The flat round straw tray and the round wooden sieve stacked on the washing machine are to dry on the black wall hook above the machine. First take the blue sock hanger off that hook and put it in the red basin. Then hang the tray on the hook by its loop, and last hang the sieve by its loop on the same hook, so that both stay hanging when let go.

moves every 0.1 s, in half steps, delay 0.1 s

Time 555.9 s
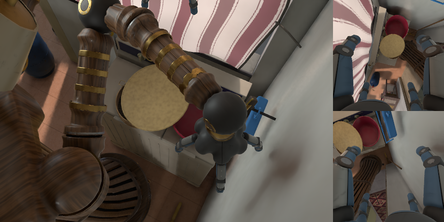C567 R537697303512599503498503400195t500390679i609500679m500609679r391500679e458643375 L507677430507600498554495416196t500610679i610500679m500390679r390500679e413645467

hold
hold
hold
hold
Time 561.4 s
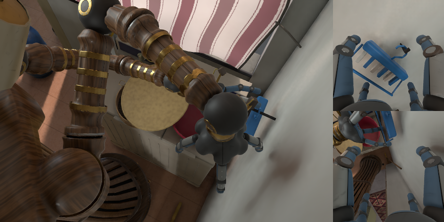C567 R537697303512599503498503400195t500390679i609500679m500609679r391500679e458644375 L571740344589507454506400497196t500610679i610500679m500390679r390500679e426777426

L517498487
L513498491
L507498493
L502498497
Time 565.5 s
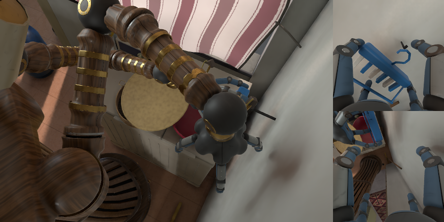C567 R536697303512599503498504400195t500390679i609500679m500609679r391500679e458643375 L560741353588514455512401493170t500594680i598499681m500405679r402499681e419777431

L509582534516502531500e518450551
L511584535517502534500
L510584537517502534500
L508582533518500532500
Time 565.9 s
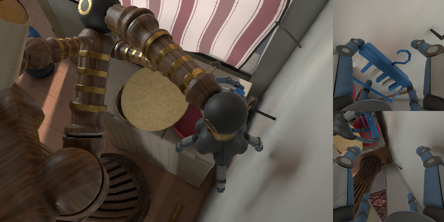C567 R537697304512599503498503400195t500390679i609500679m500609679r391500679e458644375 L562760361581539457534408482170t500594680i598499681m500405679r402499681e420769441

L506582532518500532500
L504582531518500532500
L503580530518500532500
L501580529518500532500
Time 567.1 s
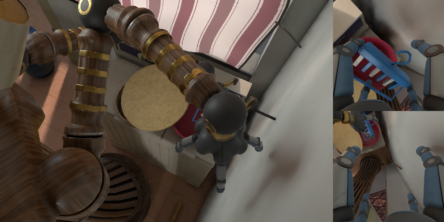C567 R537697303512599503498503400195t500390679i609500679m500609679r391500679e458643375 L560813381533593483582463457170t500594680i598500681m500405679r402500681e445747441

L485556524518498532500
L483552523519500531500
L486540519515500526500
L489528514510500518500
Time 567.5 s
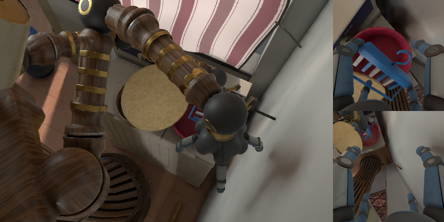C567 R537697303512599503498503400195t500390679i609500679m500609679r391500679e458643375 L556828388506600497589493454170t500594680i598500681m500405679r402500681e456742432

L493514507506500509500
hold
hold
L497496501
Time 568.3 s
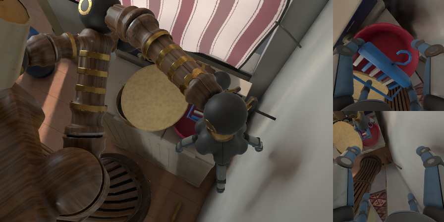C567 R537697303512599503498504400195t500390679i609500679m500609679r391500679e458643375 L555831390500600500589500454170t500594680i598500681m500405679r402500681e459741428

L502530501
L503542502
L502550501
L498552503
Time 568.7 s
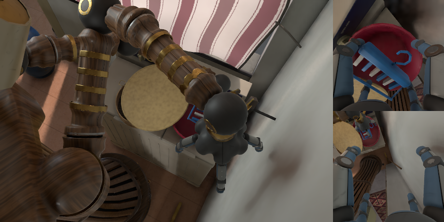C567 R537697303512599503498503400195t500390679i609500679m500609679r391500679e458643375 L557839390500600500589500454170t500594680i598500681m500405679r402500681e460743425

L493552503
L491550504
L489552503
L489552503
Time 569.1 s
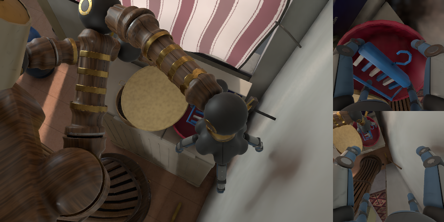C567 R537697303512599503498504400195t500390679i609500679m500609679r391500679e458643375 L556851391500600500589500454170t500594680i598500681m500405679r402500681e460747420

L485550502
L483548501
L483546501
L484544499
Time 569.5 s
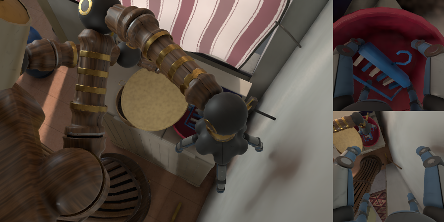C567 R537697303512599503498504400195t500390679i609500679m500609679r391500679e458643375 L553862392500600500589500454170t500594680i598500681m500405679r402500681e459752416

L485538498
L487532499
L489526498
L489520498
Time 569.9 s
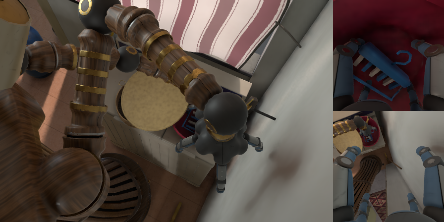C567 R537697303512599503498504400195t500390679i609500679m500609679r391500679e458643375 L551872392500600500589500454170t500594680i598500681m500405679r402500681e458755413

L494512499502500501500
L496508500
hold
L496500500
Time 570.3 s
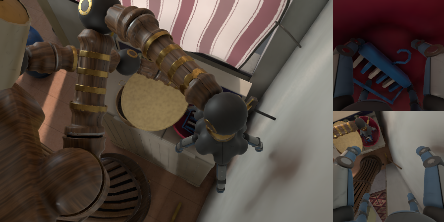C567 R537697303512599503498503400195t500390679i609500679m500609679r391500679e458643375 L550875392499600500589501454170t500594680i598500681m500405679r402500681e459756410

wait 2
Rt500504501m500493502
Rt500520506m500481505
Rm500481505
Rt500517504m500481504
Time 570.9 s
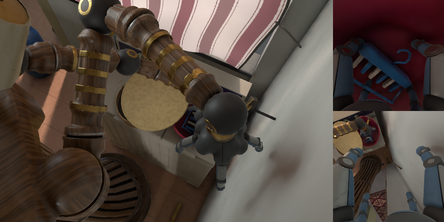C567 R537697303512599503498504400186t500396681i609500679m500603681r391500679e458643375 L550875392499600501589501454170t500594680i598500681m500405679r402500681e459756410

Rt500509501m500481503
Rt500506500m500481502
Rt500506500m500481501
Rt500507499m500481500
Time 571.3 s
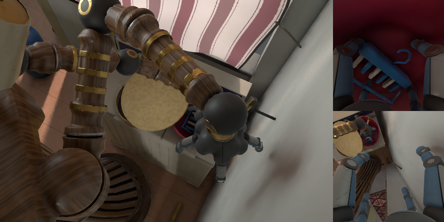C567 R537697303512599503498504400140t500416685i609500679m500576686r391500679e458643375 L550875392500600501589501454170t500594680i598500681m500405679r402500681e459756410

Rt500507499m500481499
Rt500507499m500481498
Rt500508499m500481497
Rt500508498m500481496
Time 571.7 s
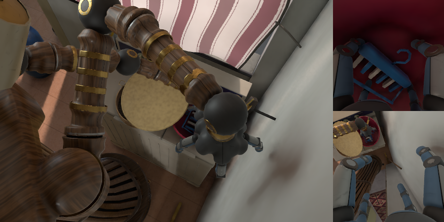C567 R537697303512599503498504400109t500425684i609500679m500553685r391500679e458643375 L550875392500600501589501454170t500594680i598500681m500405679r402500681e459756410

Rt500508498m500483496
Rt500508497m500485496
R497498498t500509497m500488497
R494498499
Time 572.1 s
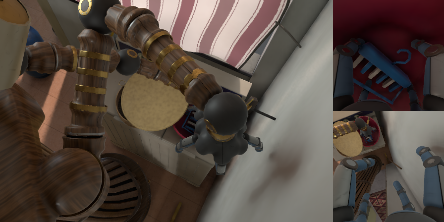C567 R537697303512599503498504400078t500436681i609500679m500533680r391500679e458643375 L550875392499600501589501454170t500594680i598500681m500405679r402500681e459756410

R494498499
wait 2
Lt500498500i497500501m500502500r503500501
Lt500499500i500500501m499500500r500500501
Lt500502500i501500500m500499500r499500500
Lt500504500i502500500m500497500r498500500
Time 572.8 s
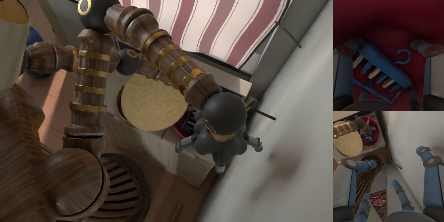C567 R536697303512599503498504400067t500440679i609500679m500527679r391500679e458643375 L550875392499600501589501454168t500593680i599500681m500406679r401500681e459756410

R497498498 Lt500504500i502500500m500496500r498500500
Lt500503500i503500500m500496500r497500500
Lt500505500m500494500
Lt500505499i501500499m500495500r498500499
Lt500504499
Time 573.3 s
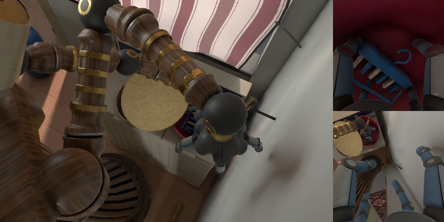C567 R537697303512599503498504400067t500440679i609500679m500527679r391500679e458643375 L550875392499600501589501454177t500598680i602500681m500401679r398500681e459757410

Li501500499
Lm500499500r499500499e499506490
Li501500499
Li501500499e497512486
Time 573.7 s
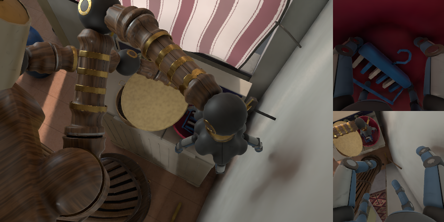C567 R537697303512599503498504400067t500440679i609500679m500527679r391500679e458643375 L550875392500600501589501454187t500603679i603500680m500397679r397500680e458757410

Lt500501499
Lt500501500e498510485
hold
L496494500
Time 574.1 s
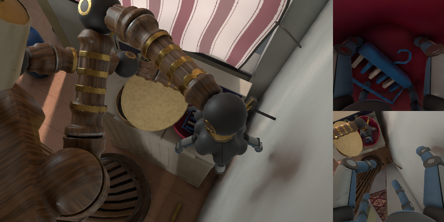C567 R536697303512599503498504400067t500440679i609500679m500527679r391500679e458643375 L550875392500600500589501454188t500604679i604500679m500396679r396500679e457760409

L499486502
L502474501498500499500
L507460500
L512446500
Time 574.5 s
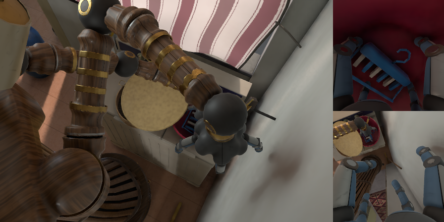C567 R537697303512599503498504400067t500440679i609500679m500527679r391500679e458643375 L550872392500600500589500454189t500604679i604500679m500396679r396500679e456759411

L514436500
L515428498
L516424493
L516422493500498500500
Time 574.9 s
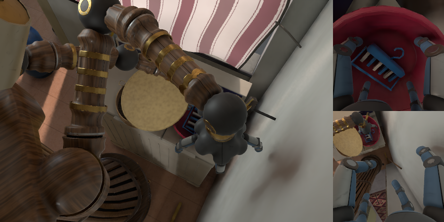C567 R536697303512599503498504400067t500440679i609500679m500527679r391500679e458643375 L553861392500600500589500454188t500604679i604500679m500396679r396500679e457755416

L514422490
L501426491502496501500e507480511
L474434496503490502500
L442446502505484503500
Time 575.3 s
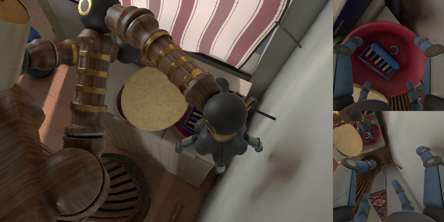C567 R537697303511599503498504400067t500440679i609500679m500527679r391500679e458643375 L557842390500600501590500456188t500604679i604500679m500396679r396500679e459750420

L413458507510476504500
L395468510511470505500
L385474511511468505500
R494496501499502497500 L384476512511468505500e432536538
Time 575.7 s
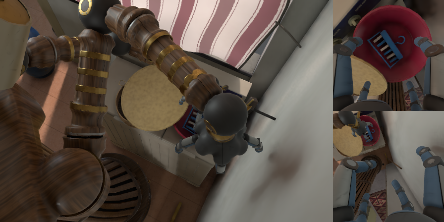C567 R537697303511599503498504400067t500440679i609500679m500527679r391500679e458643375 L540832392499600507596503472188t500604679i604500679m500396679r396500679e447753433

R490490505499506494500 L387478512512468503500e427550523
R479482511497512489500 L391480512512468500500e424552516
R466468521496522481500 L388482513511466497500e418548517
R453454534491528473500 L386484516509464494500
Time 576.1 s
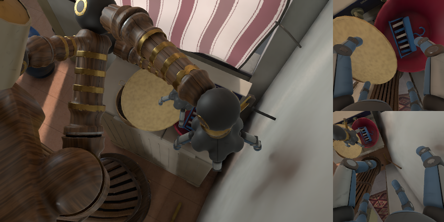C567 R535695305516599502494503400067t500440679i609500679m500527679r391500679e454646377 L516827395497599514600503497188t500604679i604500679m500396679r396500679e430764440

R446448544486534470500e396606534 L392488518507464493500
R444444548485536467500e399618526 L398492519505466492500
R450446546484534464500e398614512 L408496518505468489500
R459452543483530466500e405606502 L416500518503468488500
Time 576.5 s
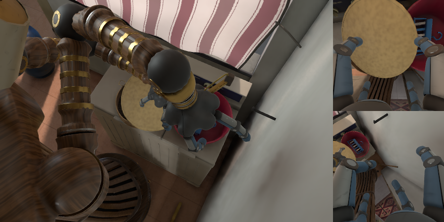C567 R524683313537592487469499405067t500440679i609500679m500527679r391500679e432668384 L493824399501598519597495523188t500604679i604500679m500396679r396500679e408773443

R464456539483526466500e431610497 L421502517501468487500
R472462534483520466500e444600491 L427502518499472487500e400512509
R477468533484516469500e447588486 L433504520497474486500e411488534
R480468532484514469500e470588488 L437506522495474485500e416462551
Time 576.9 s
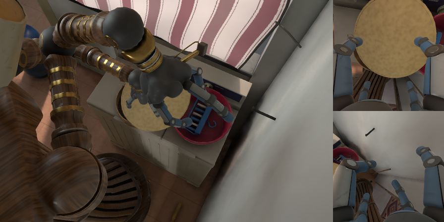C567 R517674322553579469452498413067t500440679i609500679m500527679r391500679e414691383 L478824403507598520589485543188t500604679i604500679m500396679r396500679e385778444

R483470534485512467500 L443506523492476486500e415460541
R487476536483510463500 L465504514494486491500e443480519
R490478534481508462500 L487500501
R496486521486504473500
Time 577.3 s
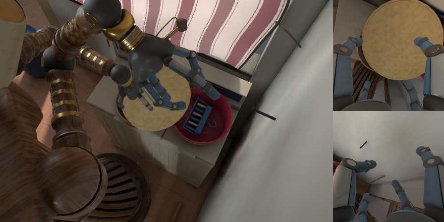C567 R513665331569555453442503419067t500440679i609500679m500527679r391500679e410713380 L465825409516597518577477559188t500604679i604500679m500396679r396500679e368772452

R500494504494502487500
hold
hold
hold
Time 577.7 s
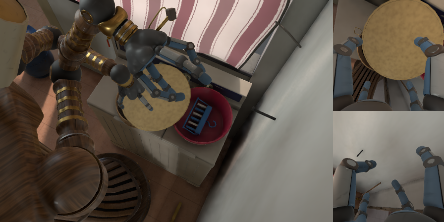C567 R513663334574542448441505420067t500440679i609500679m500527679r391500679e411724378 L465825409515597518577477559188t500604679i604500679m500396679r396500679e369772452

hold
R500500496
R503500492
hold
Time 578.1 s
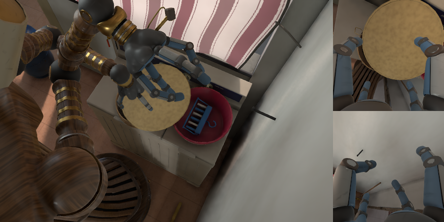C567 R512663334574543448441505420067t500440679i609500679m500527679r391500679e411724378 L464825409515597518577477559188t500604679i604500679m500396679r396500679e368772452

hold
hold
R499498494
L496498500500498500500
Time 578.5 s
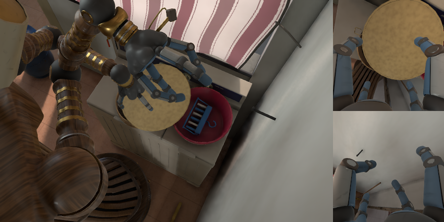C567 R513663334574543448441505420067t500440679i609500679m500527679r391500679e411724378 L465825409515597518577477559188t500604679i604500679m500396679r396500679e368772452

L487500506498492496500e479480518
L472502515494486491500e456454536
L450502535488478485500e416424551
L433504548482472484500e382400556
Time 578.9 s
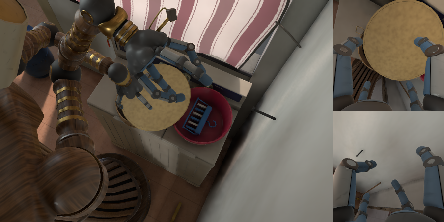C567 R513663334574543448441505420067t500440679i609500679m500527679r391500679e411724378 L462825411517597517573476564188t500604679i604500679m500396679r396500679e364767456

L424502558475470484500e369382548
L425500564471470486500e367372535
L428498570468470492500e370388508
R504500493 L431494577464472497500e378404488
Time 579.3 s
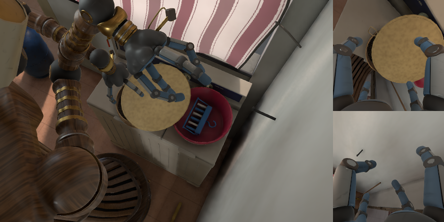C567 R512663334574543448441505420067t500440679i609500679m500527679r391500679e411724378 L447826423526596505554481582188t500604679i604500679m500396679r396500679e337744466

R510506499498504496500 L435490582463476503500
R516512508496506491500 L438486584462478507500
R533522523491512480500 L446484582465480511500
R547532534485518472500 L454482577467484512500
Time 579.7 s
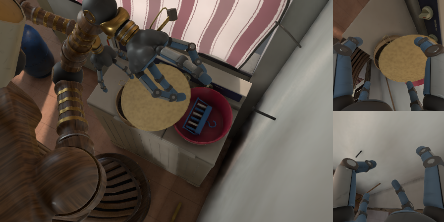C567 R514664335574539446439506421067t500440679i609500679m500527679r391500679e414728377 L432825440526595484537505593188t500604679i604500679m500396679r396500679e316724464

R556542542479520466500e562622456 L467486557475488510500
R560546544475520461500e564620446 L479490534485492509500
R553546540473514460500e567618434 L487492513491496506500
R549544535473508460500 L494494501
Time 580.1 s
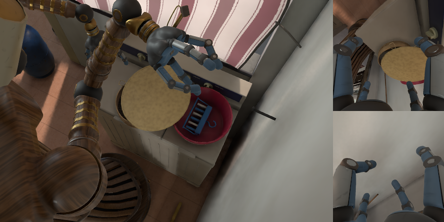C567 R526672345571511431430511430067t500440679i609500679m500527679r391500679e428753368 L424822453521592468526526593188t500604679i604500679m500396679r396500679e314716464

R544544532471502460500
R539546532469498459500
R533546530467494458500
R531546526465490457500
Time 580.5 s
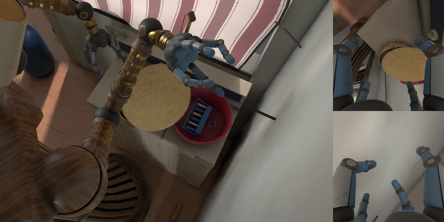C567 R536680353566473430432518429067t500440679i609500679m500527679r391500679e442776350 L423821453520592467525528593188t500604679i604500679m500396679r396500679e314716464

R527546521464488456500
R520548517465486454500
R515550514465484454500
R510552511463484453500
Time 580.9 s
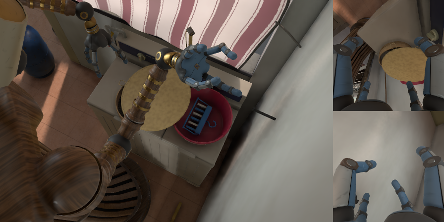C567 R541690360556435448445519419067t500440679i609500679m500527679r391500679e451792326 L423821453520592467525528593188t500604679i604500679m500396679r396500679e314716465

R506554509462484451500
R503558507461484450500
R500560504461484450500
R496566502462486451500
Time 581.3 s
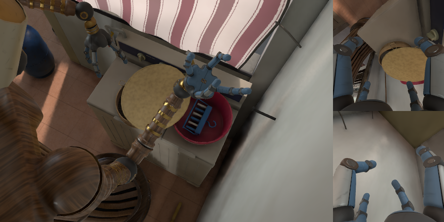C567 R542701364532408476462511408067t500440679i610500679m500527679r391500679e457800305 L423821453520592467525528593188t500604679i604500679m500396679r396500679e314716464

R492570502462488451500
R486576500461490450500
R482584498460492451500
R479592496460494454500
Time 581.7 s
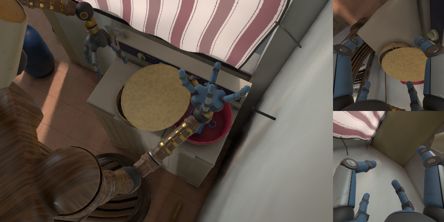C567 R540718366497400506473495404067t500440679i610500679m500527679r391500679e461801297 L423821453520592467525528593188t500604679i604500679m500396679r396500679e314716464

R475596494461496457500
R472598492462498462500
R468600492462500467500
R464600489462502474500
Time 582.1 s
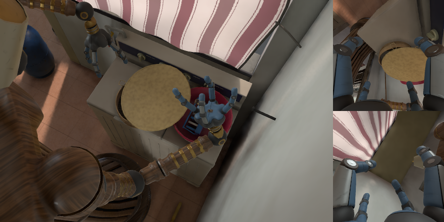C567 R534740367468412535472474408067t500440679i610500679m500527679r391500679e464802293 L423821453520592467525528593188t500604679i604500679m500396679r396500679e314716464

R465600488463504479500
R464602487464506482500
R465602488462506486500
R465602488460506492500
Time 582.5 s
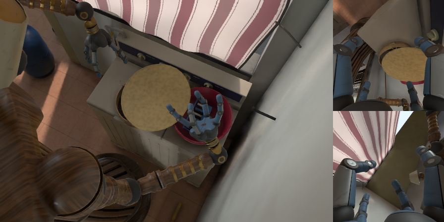C567 R526764366458431558464453419067t500440679i610500679m500527679r391500679e460803285 L423821453520592467525528593188t500604679i604500679m500396679r396500679e314716464

R465602488463508496500
R464602487462508497500
R464600487460508501500e458502443
R465600485460506503500
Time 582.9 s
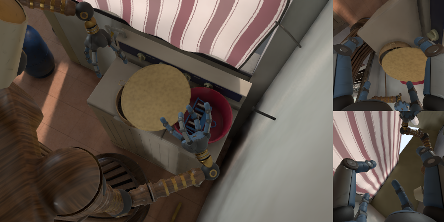C567 R518788365459453578459433438067t500440679i610500679m500527679r391500679e450804274 L423821453520592467525528593188t500604679i604500679m500396679r396500679e314716464

R465600485461506506500
R465602485460506508500
R462602488459506510500
R462602488459504512500
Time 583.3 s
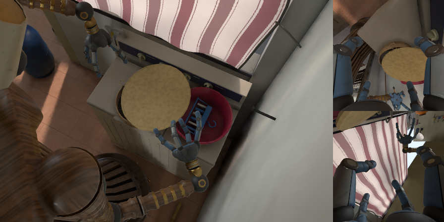C567 R510812363465477591460416463067t500440679i610500679m500527679r391500679e441804262 L423821453520592467525528593188t500604679i604500679m500396679r396500679e314716465

R464602487459504512500
R468596487461502513500
R471584489465502511500
R479562492474502507500
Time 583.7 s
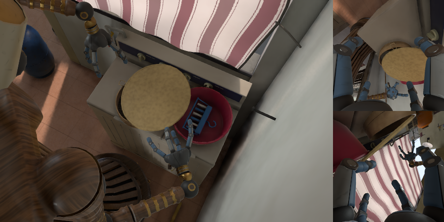C567 R503835361469501595468406491067t500440679i610500679m500527679r391500679e435802253 L423821453520592467525528593188t500604679i604500679m500396679r396500679e314716465

R487536494484500507500
R493516496491500504500
hold
hold
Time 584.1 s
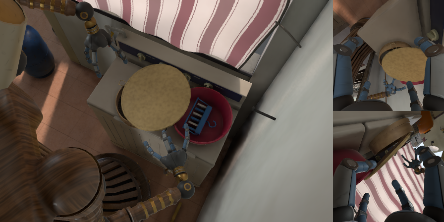C567 R500845360469513594473404504067t500440679i610500679m500527679r391500679e433801250 L423821453520592467525528593188t500604679i604500679m500396679r396500679e314716465

hold
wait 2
R501500498
L500498496
hold
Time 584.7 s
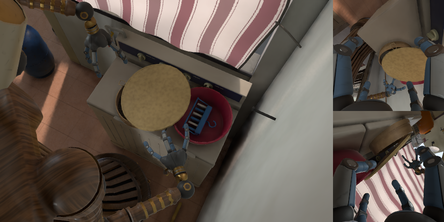C567 R500845360469513594473404505067t500440679i610500679m500527679r391500679e433801250 L423821453520592467525528593188t500604679i604500679m500396679r396500679e314716465

hold
hold
R496502502502502501500
R492504509
R486506519504504500500
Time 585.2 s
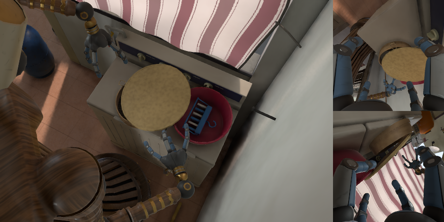C567 R499845361470513594473404505067t500440679i610500679m500527679r391500679e433801250 L423821453520592467525528593188t500604679i604500679m500396679r396500679e314716465

R479508529506508501500
R477510537504508500500
R478506543504506500500
R480504547
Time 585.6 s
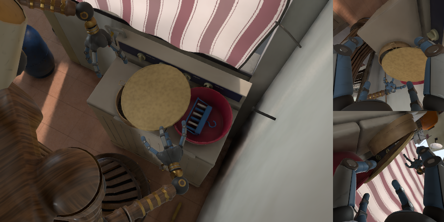C567 R496847367474510596474403503067t500440679i610500679m500527679r391500679e432801250 L423821453520592467525528593188t500604679i604500679m500396679r396500679e314716465

R484500549
R485498550
R486500548
R484500544
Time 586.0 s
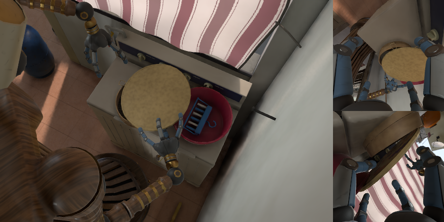C567 R492848379475508596474403501067t500440679i610500679m500527679r391500679e433802253 L423821453520592467525528593188t500604679i604500679m500396679r396500679e314716465

R486500541
R489502536
R491504530
R493502519
